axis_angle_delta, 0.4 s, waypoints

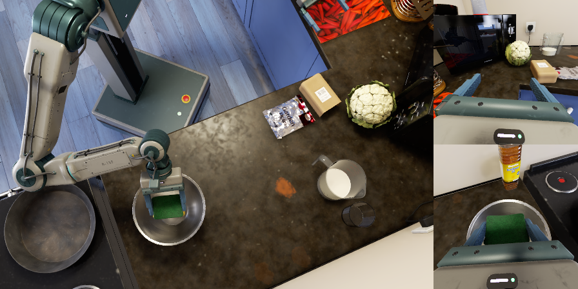R 450 -539 154, 36 -63 -68, -87 -50 0, 83. L 699 255 118, 84 -51 -19, -54 -83 -15, 110. Camera 612 -563 1243, -9 22 -97, 93 38 0

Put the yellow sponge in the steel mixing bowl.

right position: 0.0 -0.2 -3.0; rotation: 0.87 0.50 -0.01 8.2; gripper: 8.2
left position: 0.0 0.0 0.0; rotation: -0.50 -0.87 0.04 0.1
